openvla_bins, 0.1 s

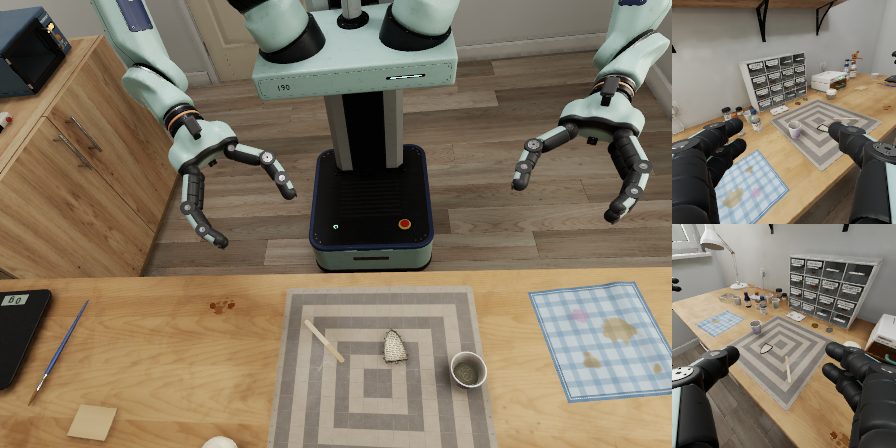R -139 -18 637, 60 79 -10, -79 58 -19, 112, tips 0 -71 176, 15 64 178, -15 64 178. L 357 -48 599, -48 85 -21, -81 -34 48, 111, tips 0 71 177, 15 -63 178, -15 -63 178. Camera 744, -14 -57 -81

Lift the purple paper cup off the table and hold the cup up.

135 142 132 136 121 130 160 128 130 128 128 126 128 128 126 128 122 143 131 131 130 127 166 128 125 128 128 125 128 128 125 128
